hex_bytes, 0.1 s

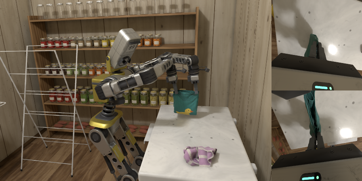R 250 485 1486, 22 97 -6, -22 -1 -97, 5. L 376 482 1458, 14 99 -3, -21 0 -98, 5. Base. Camera 1535, -1 30 95, 100 4 0

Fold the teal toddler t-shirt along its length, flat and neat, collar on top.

7F27908407F98067FEFFF7F678983D7E07FF7FBF07800800800
